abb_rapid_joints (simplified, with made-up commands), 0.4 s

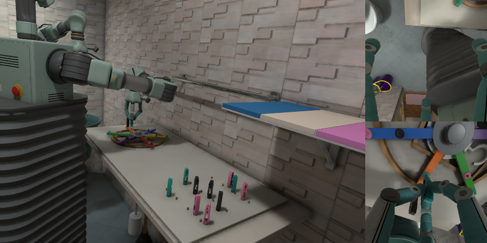R joints 75 38 -74 105 -141 123 58, 479 -175 940, -3 2 -100, -82 57 3, 8, tips 0 -9 145, 13 7 146, -12 7 146. L joints 107 20 -68 121 -110 132 -31, 326 54 1166, 0 0 -100, 0 -100 0, 142, tips 0 82 147, 71 -41 147, -71 -41 147. Torso joints 384. Base. Camera -642 -867 1279, 91 33 -25, 36 -93 10
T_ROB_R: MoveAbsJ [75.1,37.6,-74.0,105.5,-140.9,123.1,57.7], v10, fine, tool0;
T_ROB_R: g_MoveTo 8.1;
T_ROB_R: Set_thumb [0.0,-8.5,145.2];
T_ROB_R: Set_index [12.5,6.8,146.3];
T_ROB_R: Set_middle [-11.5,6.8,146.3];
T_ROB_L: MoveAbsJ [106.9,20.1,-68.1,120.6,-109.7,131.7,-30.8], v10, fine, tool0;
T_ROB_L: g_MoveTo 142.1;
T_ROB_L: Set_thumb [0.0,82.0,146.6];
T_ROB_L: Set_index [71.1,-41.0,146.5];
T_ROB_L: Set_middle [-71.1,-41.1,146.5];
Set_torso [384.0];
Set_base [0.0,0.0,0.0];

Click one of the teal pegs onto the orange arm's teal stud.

T_ROB_R: MoveAbsJ [73.5,37.7,-73.8,105.6,-141.9,121.9,59.1], v30, fine, tool0;
T_ROB_R: g_MoveTo 0.0;
T_ROB_R: Set_thumb [0.0,4.3,137.4];
T_ROB_R: Set_index [-9.6,-3.2,133.1];
T_ROB_R: Set_middle [10.3,-2.5,133.3];
Set_base [-0.1,0.0,0.0];
